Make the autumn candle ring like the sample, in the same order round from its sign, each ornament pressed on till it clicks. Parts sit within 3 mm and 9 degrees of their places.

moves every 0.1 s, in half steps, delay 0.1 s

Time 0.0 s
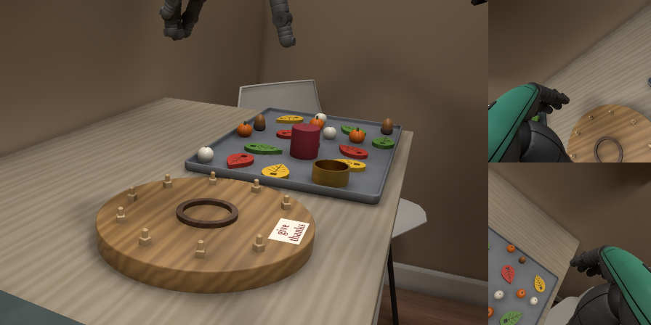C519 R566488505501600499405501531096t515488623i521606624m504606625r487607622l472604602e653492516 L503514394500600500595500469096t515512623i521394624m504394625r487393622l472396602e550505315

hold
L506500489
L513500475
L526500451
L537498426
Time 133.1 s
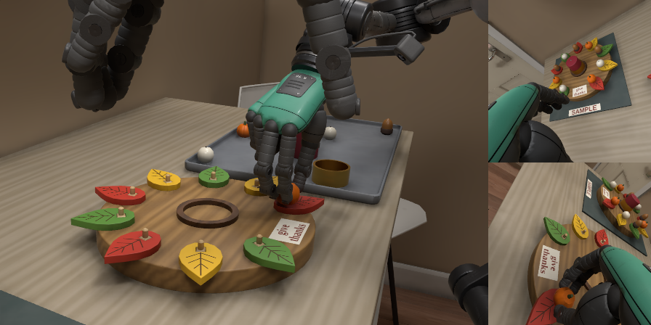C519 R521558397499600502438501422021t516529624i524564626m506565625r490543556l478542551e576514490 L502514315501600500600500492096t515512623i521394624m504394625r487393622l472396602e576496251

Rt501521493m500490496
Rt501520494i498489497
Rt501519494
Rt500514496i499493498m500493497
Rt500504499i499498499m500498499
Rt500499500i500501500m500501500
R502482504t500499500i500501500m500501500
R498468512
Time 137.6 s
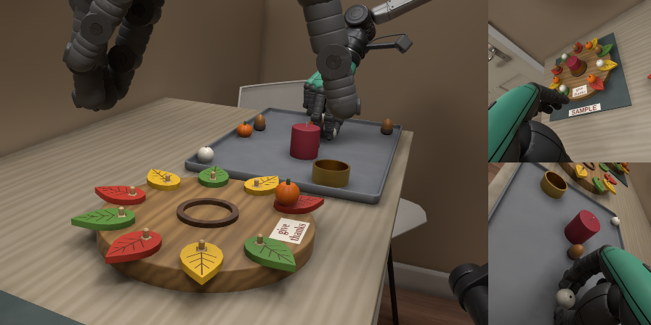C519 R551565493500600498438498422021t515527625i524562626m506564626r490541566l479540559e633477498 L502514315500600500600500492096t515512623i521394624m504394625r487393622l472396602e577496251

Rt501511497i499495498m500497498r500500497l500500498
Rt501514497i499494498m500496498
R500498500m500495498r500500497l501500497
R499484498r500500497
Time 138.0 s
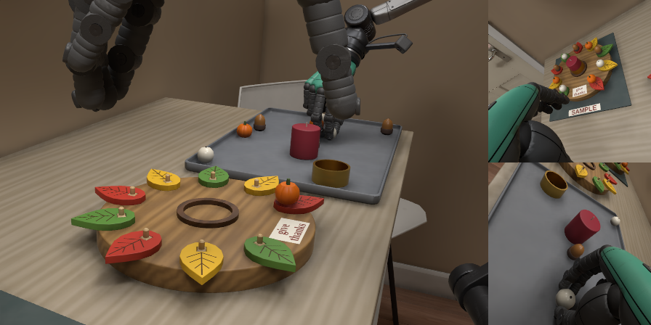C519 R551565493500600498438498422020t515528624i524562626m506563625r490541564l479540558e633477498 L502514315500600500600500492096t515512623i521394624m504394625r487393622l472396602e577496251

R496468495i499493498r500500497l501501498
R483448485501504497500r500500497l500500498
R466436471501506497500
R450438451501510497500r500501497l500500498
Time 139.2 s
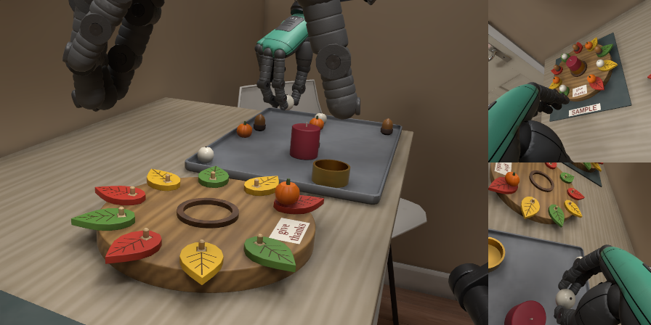C519 R524545461506600503422506437019t515528624i524561625m506563625r490542556l478542551e617481502 L502514315500600500600500492096t515512623i521394624m504394625r487393622l472396602e576496251

R463498399503520497500
R468502396503520497500
R474506394501518497500e404568477
R480512394501516497500
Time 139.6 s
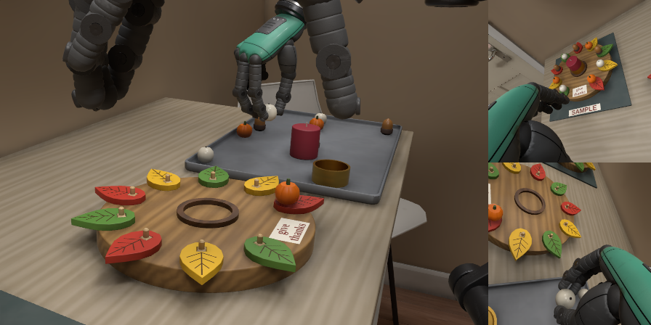C519 R516545439509600504415510449019t516528624i524561625m506563625r490542556l478542551e599497502 L502514315500600500600500492096t515512623i521394624m504394625r487393622l472396602e576496251

R485518396502516499500
R493526404502516499500
R498530416501514497500
R499532444
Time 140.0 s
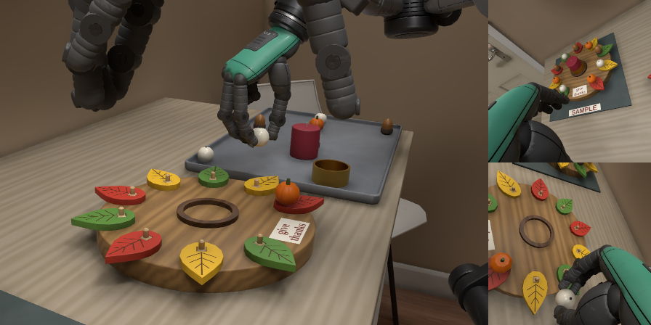C519 R513549417511599505409512459019t516528624i524561625m506563625r490542556l478542551e579510494 L502514315500600500600500492096t515512623i521394624m504394625r487393622l472396602e576496251

R499530470500504500500
R502518488
hold
hold
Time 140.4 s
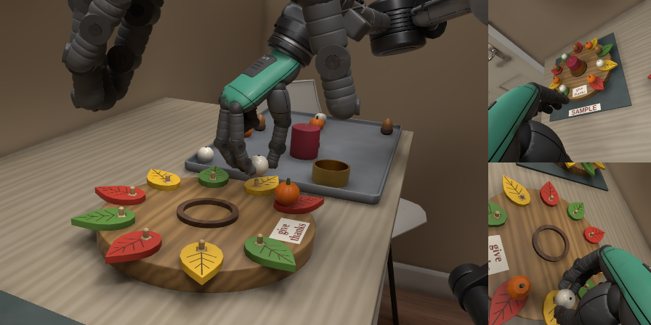C519 R512554409512599505408513464019t516528624i524561625m506563625r490542556l478542551e573515488 L502514315500600500600500492096t515512623i521394624m504394625r487393622l472396602e576496251

hold
R500500500
R500504500502500499500
R500506500504500500500
R497504499
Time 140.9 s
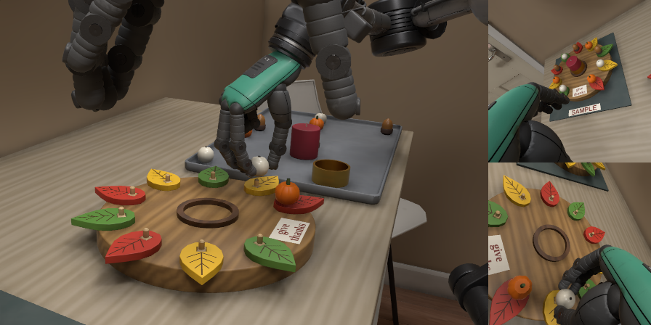C519 R513555409512599505408513464019t516528624i524561625m506563625r490542556l478542551e573516488 L502514315500600500600500492096t515512623i521394624m504394625r487393622l472396602e576496251

R497504499503500501500
R500508500
R500510500
hold
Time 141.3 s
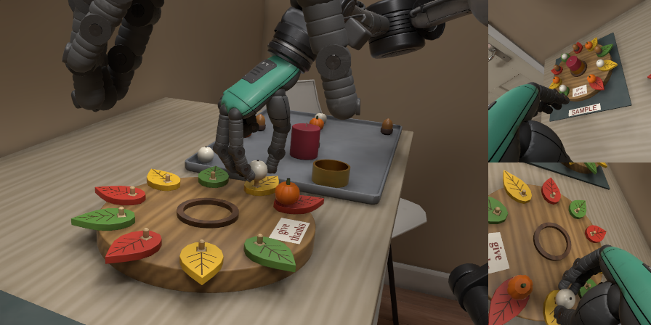C519 R512556409512599507408514464019t516528624i524561625m506563625r490542556l478542551e573516487 L502514315500600500600500492096t515512623i521394624m504394625r487393622l472396602e576496251

hold
hold
R500502500t502518494i498492497m500493497r500501500
R500506500t502521493i498490497m500491497
Rt501511497i499495498m500496498
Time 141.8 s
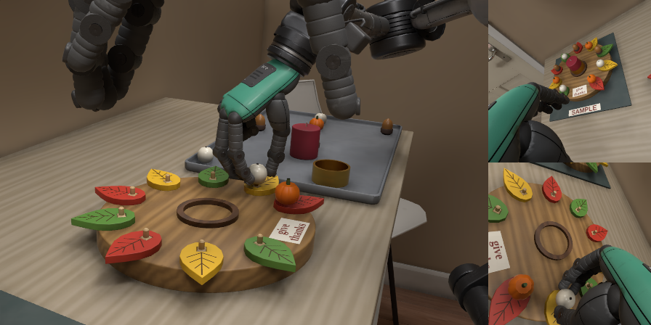C519 R512557409512599507408514464019t516528624i524561625m506563625r490542556l478542551e573517487 L502514315500600500600500492096t515512623i521394624m504394625r487393622l472396602e576496251

Rt500499500i501500500m499500500r500499500
R500498500t500498500i500501500m500501500
R503496501499500503500t500498500i500502500m500502500
R503492501498500505500t500498500i499502500m500502500
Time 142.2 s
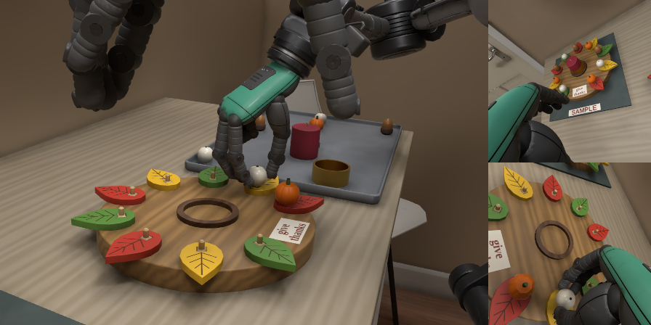C519 R512558409512599507408514464022t515526624i525562625m506564625r490542556l478542551e573517487 L502514315500600500600500492096t515512623i521394624m504394625r487393622l472396602e576496251

R503490503496500506500t500498500i500503500m500503500
R503486501494500507500t500506500i499497500m500495500r500498510l501497508
R503486501495500509500t500506500m500495500
R503488503495500509500t500508500i500494500m500495500
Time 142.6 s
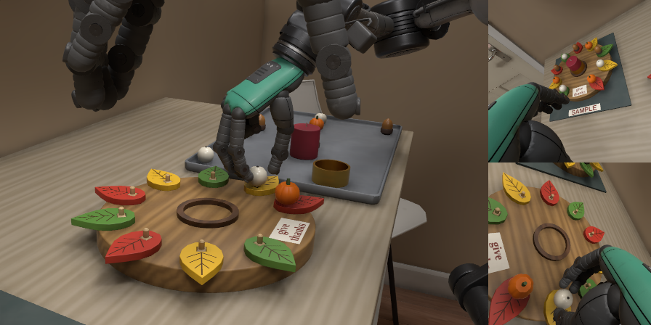C519 R512556409508600504407509464024t515526624i524564626m506565625r490541559l478540553e575516489 L502514315500600500600500492096t515512623i521394624m504394625r487393622l472396602e576496251

R503490501494500507500i500495500m500495500l500500502
R503490503496500506500t500504500
R503494501i500499500m500499500
R501504502499500503500t500507498i499496499m500497498r500500499l500500499
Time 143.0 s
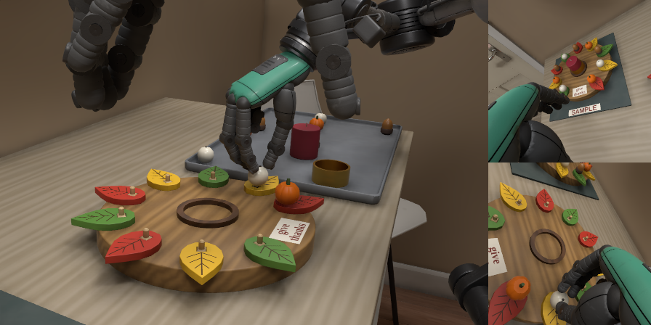C519 R513554409502600501407502464010t516534624i524557626m506559626r490540566l479539559e578515491 L502514315500600500600500492096t515512623i521394624m504394625r487393622l472396602e576496251

R500510500t500507498m500496498r500501498
R503512501i499496499l501501498
R504514500i500497499r500501498
R507516501
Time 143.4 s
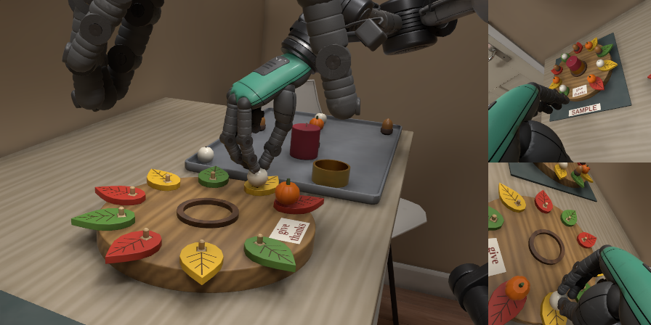C519 R512554410500600500407500464002t515539623i523555625m506558625r490541564l479539558e579515492 L502514315500600500600500492096t515512623i521394624m504394625r487393622l472396602e576496251

R509522501r500500498l500500499
R510526503
R500500500499500498500l500500499
R500500500500500496500
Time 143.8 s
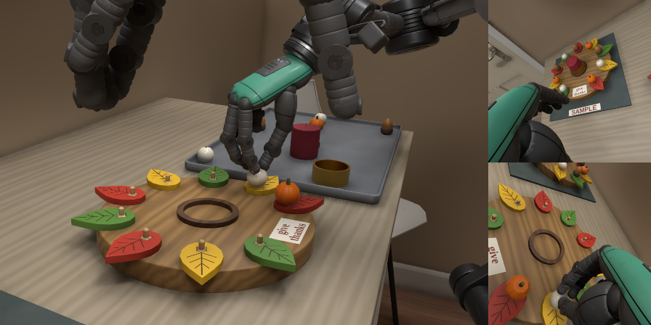C519 R513555410499600500407499464003t515539623i524555625m506559625r490541562l479540557e580515492 L502514315500600500600500492096t515512623i521394624m504394625r487393622l472396602e577496251

hold
R503502501
hold
hold
R504498500t500500499i499500500m500498500
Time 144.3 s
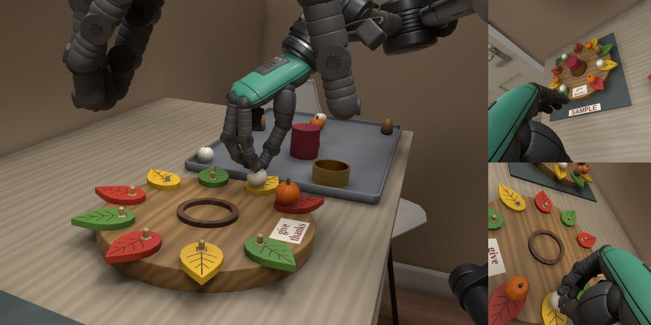C519 R512554409500600500407500464000t516540623i523553625m506557624r490541562l479540556e579515492 L502514315500600500600500492096t515512623i521394624m504394625r487393622l472396602e576496251

R504494498501500497500t500495500i500505500m500503500r500500501l500500501
R502494499t499488502i501511501m500508500r500500502l500500502
Rt499486502i501513501m500510500r500499503l500499503
R500502500m500508501r500500502
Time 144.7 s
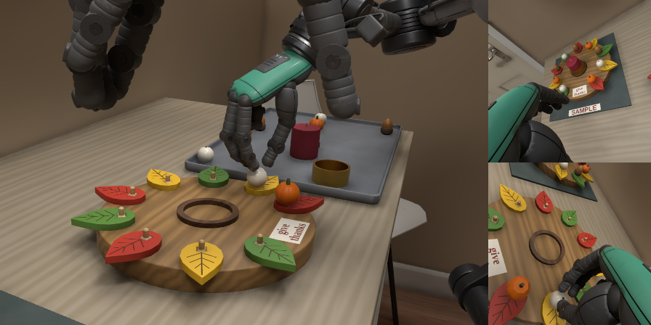C519 R513553409501600500407501464014t515533624i524561625m506562625r490541564l478540558e579515491 L502514315500600500600500492096t515512623i521394624m504394625r487393622l472396602e576496251

R500508500i500505500r500500502
R500516500
R501522502t500505500i500496500m500497500
R502520499i500495500m500495500
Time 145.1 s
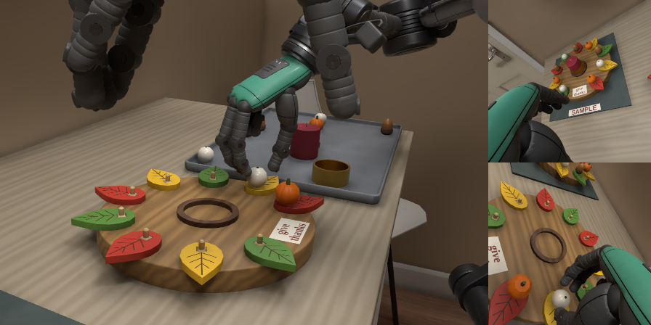C519 R513556409501600500407501464027t515526624i524568625m506568626r490540566l478539559e579515491 L502514315500600500600500492096t515512623i521394624m504394625r487393622l472396602e576496251

R500514500i500495500m500494500
Rt500499500i500499500m500499500
R503506501t501506499i499497499m500498499r500500499
Rt502512497i499495498m500496498r500500497l501501498
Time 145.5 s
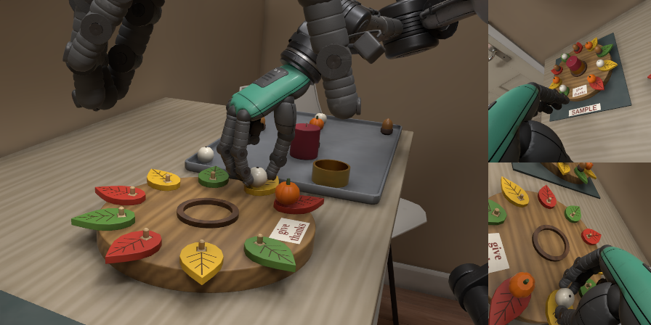C519 R513558409501600500407501464021t514528624i524564626m506565626r490540566l478539559e580516491 L502514315500600500600500492096t515512623i521394624m504394625r487393622l472396602e576496251

Rt502515496i499493498m500493497
Rr500500497l501501497
Rr500500497
Rr500500497l500500498
R500498500r500500497l500500498
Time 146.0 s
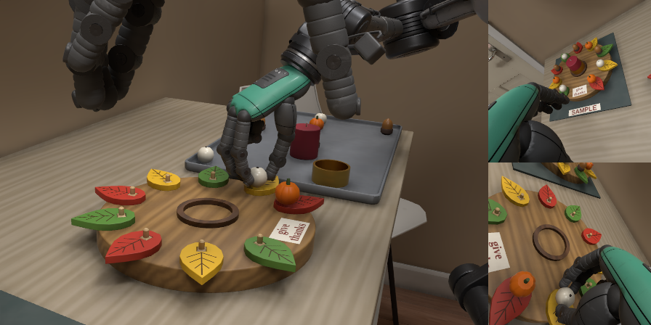C519 R513558409501600500407501464019t515530624i524564625m507564625r490540562l479540556e580516491 L502514315500600500600500492096t515512623i521394624m504394625r487393622l472396602e576496251

R502494499
Rr500501497l500501498
hold
Rr500501498l500501498
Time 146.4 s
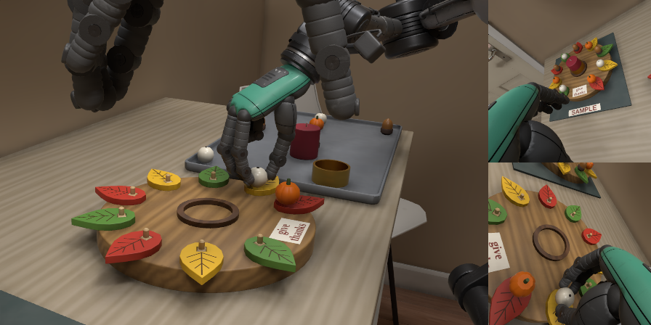C519 R513558409501600500407501464019t515530624i524564625m507564625r490541559l479540554e580516491 L502514315501600500600499492096t515512623i521394624m504394625r487393622l472396602e576496251

hold
R500496500t501510497i499495498m500495498
Rt500503499i500498499m500498499
Rt500499500i500501500m500501500r500500501l500500501
R502482504t500499500i500502500
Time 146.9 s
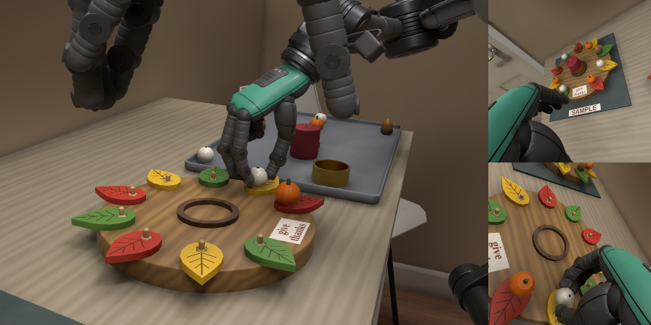C519 R513558409501600500407501464020t515530624i524564625m507565625r490541557l478541552e580516491 L502514315500600500600500492096t515512623i521394624m504394625r487393622l472396602e576496251

R501468513i500501500
R502462540t500498500i500502500m500502500l500499501
R504464568t500494500i500505500m500505500r500499504l501498503
R505472591l500500503
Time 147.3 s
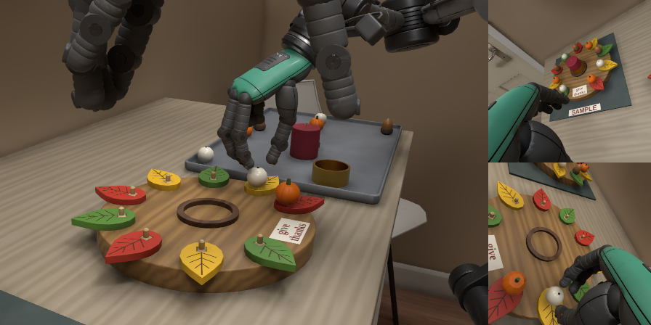C519 R513552413501600500407501464022t515529624i524566625m507566625r490541558l478541553e582513494 L502514315501600500600500492096t515512623i521394624m504394625r487393622l472396602e576496251

R504486604l500500503
R504496611r500500502l500500503
R504500611r500500502l500500502
R504504609r500500502l500500502
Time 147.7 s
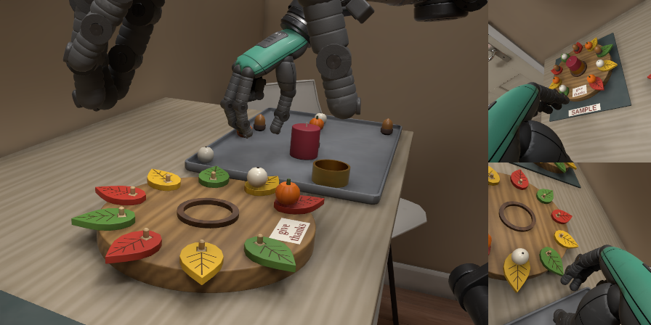C519 R514548434501600500407501464032t515523624i524570625m507570625r490540562l478540557e598499502 L502514316500600500600500492096t515512623i521394624m504394625r487393622l472396602e577496251

R504506609r500500502
R504508609r500500502
R504510611l501499501
R504512611
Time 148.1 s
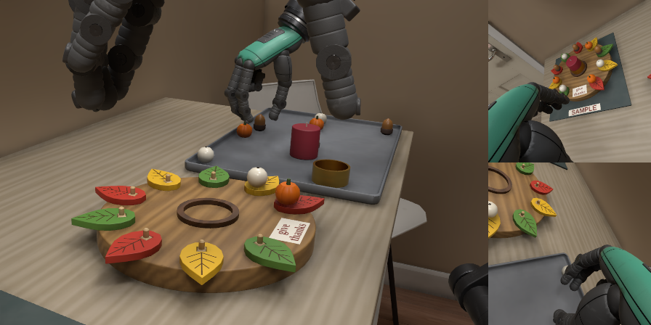C519 R515550457501600500407501463032t515523624i524570625m507570625r490540565l478540559e611486503 L502514315500600500600500492096t515512623i521394624m504394625r487393622l472396602e577496251

R505514608
R505514608
R504516609
R504518604
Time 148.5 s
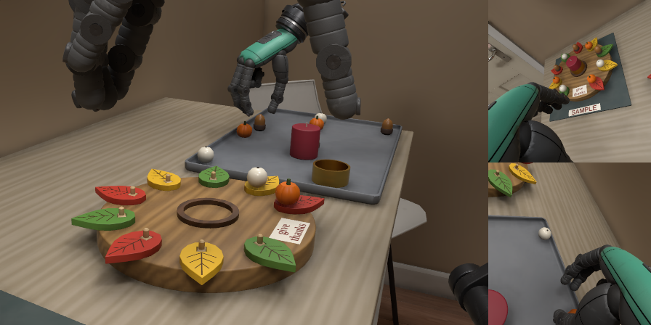C519 R516552481501600499407500463032t515523624i524570625m507570625r490540566l479539560e617480502 L502514315500600500600500492096t515512623i521394624m504394625r487393622l472396602e577496251

R505518595
R503516575
R501512549
R502506525
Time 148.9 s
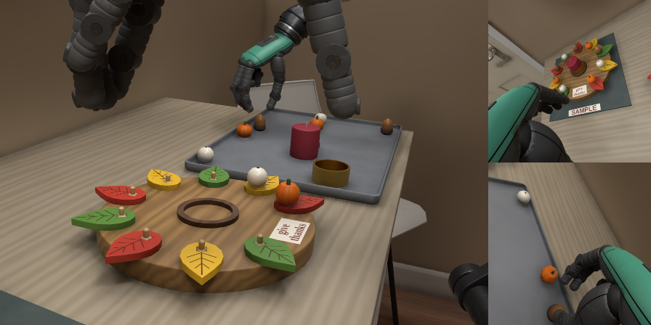C519 R516556501501600498407500463032t515523624i524570625m507570625r490540566l479539560e616482503 L502514316500600500600500492096t515512623i521394624m504394625r487393622l472396602e577496251

hold
hold
hold
R505510496
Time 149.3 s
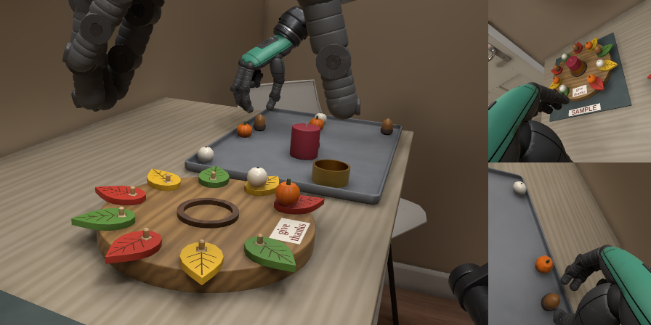C519 R516557504501600499407500463032t515523624i524570625m507570625r490540566l479539560e616482503 L502514315500600500600500492096t515512623i521394624m504394625r487393622l472396602e576496251

R508520492
R506528493
R503528497t500502500i499498500m500497500
R500520500t500505500i499495500m500495500
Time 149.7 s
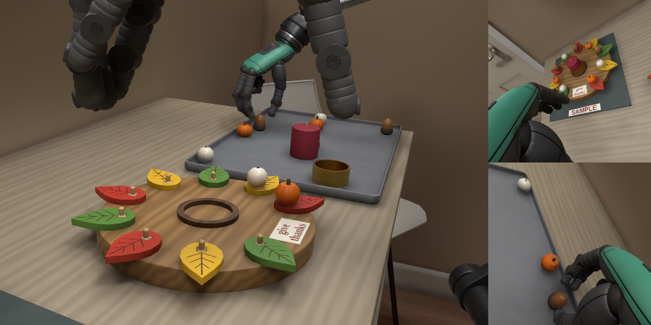C519 R517560503501600499407500463032t515523624i524570625m507570625r490540566l479539560e616483503 L502514315500600500600500492096t515512623i521394624m504394625r487393622l472396602e576496251

Rm500495500
R500502500t500504500i500495500m500495500
R502502499t500504500i500495500m500495500
Rt500504500i500495500m500495500
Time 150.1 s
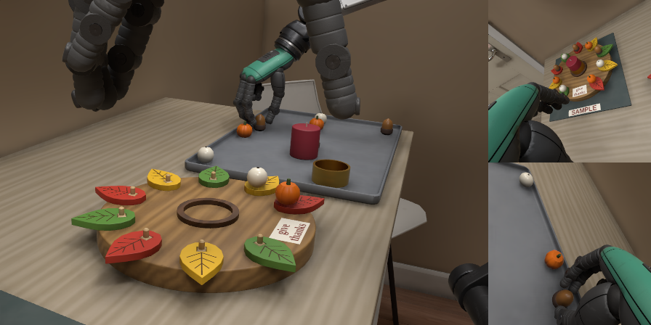C519 R517563503501600499407500463022t515528624i523565625m507565625r490540566l479539560e615484503 L502514315500600500600500492096t515512623i521394624m504394625r487393622l472396602e576496251

R500502500t500504500i500495500m500495500
Rt500499500i500495500m500500499
Rt500504499i500499500m500498499
Rt501509497i499498498m499496498r500500498l500500498
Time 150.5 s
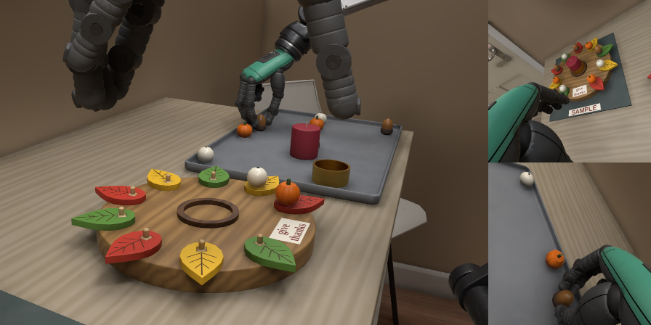C519 R517563503500600499407500463017t515529625i524560626m507561626r490540566l479539560e615484503 L502514315500600500600500492096t515512623i521394624m504394625r487393622l472396602e576496251

Rr500500497l501500497
R500498500t501509498i499497499
R500484496r500500497l501500497
R498468490i500496499r500500497
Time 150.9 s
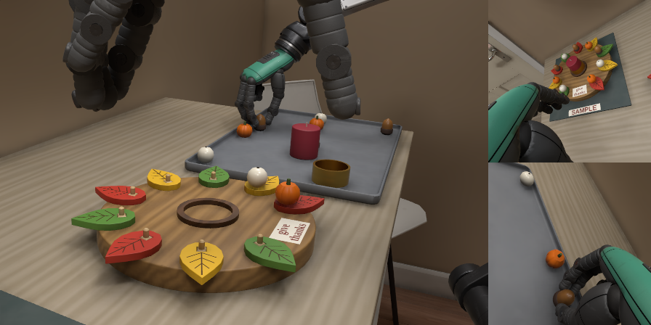C519 R517564503501600499407500463015t515531624i523561625m506561625r491540563l479539557e615484503 L502514315500600500600500492096t515512623i521394624m504394625r487393622l472396602e576496251

R493456466500504500500m500495498l500500498
R486452441500506500500r499500497l500500498e510490498
R483458416500510500500e506500500
R479468401498512501500t500509498i499496499r500501498l500501498e492508501
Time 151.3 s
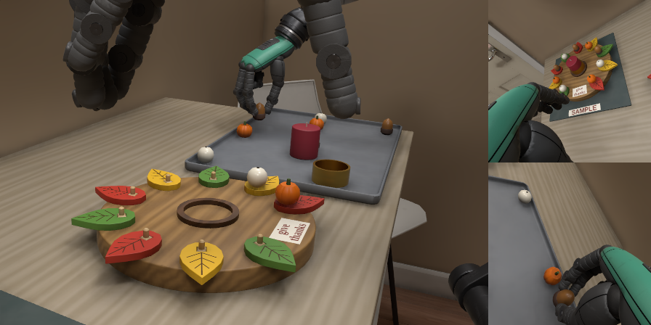C519 R516556496501600499406500465015t515531624i524561625m506561625r490540560l479539554e617481503 L502514315500600500600500492096t515512623i521394624m504394625r487393622l472396602e576496251

R476478395498512501500t501510497i499495499m500494498r500501498
R478484394500512500500t501511497l500501498
R477488393500512500500r500501499
R476490393498512501500i499494498l500501499
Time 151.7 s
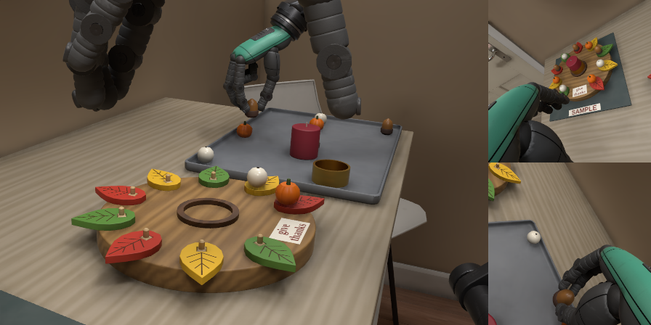C519 R512550474501600499404501474015t515531624i524561626m506561626r490541557l479540552e614484503 L502514315500600500600500492096t515512623i521394624m504394625r487393622l472396602e577496251

R476492395498512501500
R478494394500512500500r499501499
R477498393500512500500
R477500393500512500500t500509498i499496499r500501499
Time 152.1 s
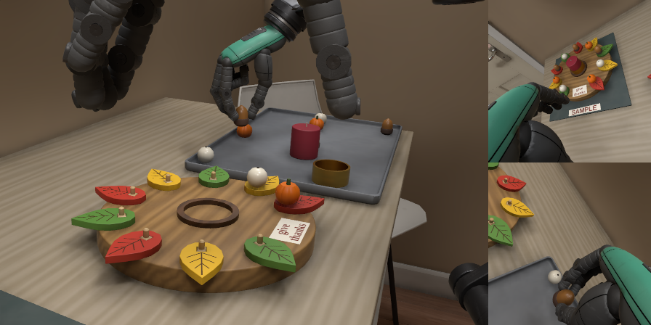C519 R507549452501600499402501482014t515531624i524560625m506561626r490542557l478541551e602495503 L502514315500600500600500492096t515512623i521394624m504394625r487393622l472396602e577496251

R477502393500512500500t500508498m500495498r500501499
R478504394500512500500r500501500
R479508401500512500500
R481512413500510500500t501509498
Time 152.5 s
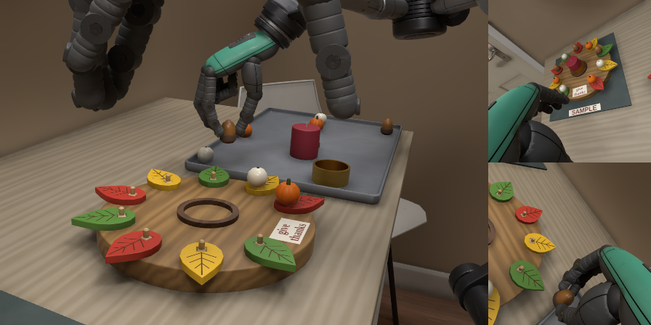C519 R502549429501600500400501491015t515531624i524560626m506561626r490543556l478541551e583510495 L502514315500600500600500492096t515512623i521394624m504394625r487393622l472396602e577496251

R487516436501506502500
R492516460501504502500
R497512482i499495498
R500504496
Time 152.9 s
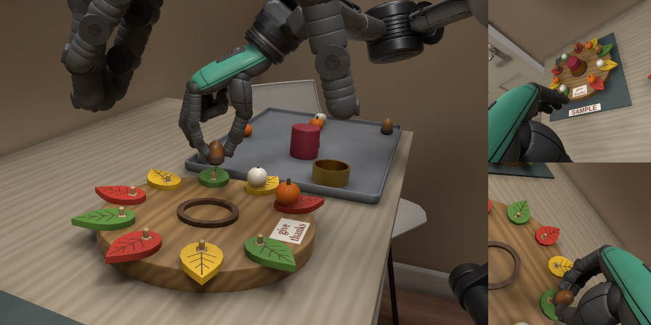C519 R498552415501600500400501497015t515531624i524560626m506561626r490543556l478541551e571519485 L502514315500600500600500492096t515512623i521394624m504394625r487393622l472396602e577496251

Re500494504
Rt500508498i499497499
hold
hold
